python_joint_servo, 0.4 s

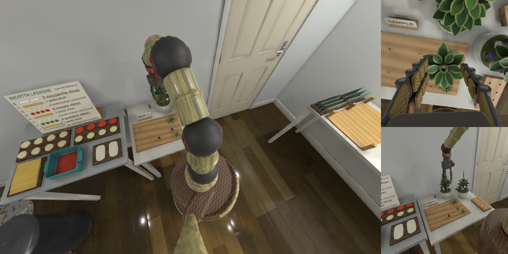R joints 31 11 37 76 1 56 -5, 554 -309 278, 1 0 -100, -45 -89 -1, 60. Torso joints 243. Base. Camera 14 131 959, 27 -43 -86, -84 -54 0
arm.servo_j([0.539, 0.191, 0.640, 1.330, 0.012, 0.972, -0.080])
arm.gripper.move(0.060)
torso.move(0.243)
base.move(0.000, 0.000, 0.000)

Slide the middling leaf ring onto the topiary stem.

arm.servo_j([0.628, 0.184, 0.593, 1.302, 0.004, 1.056, -0.092])
arm.gripper.move(0.059)
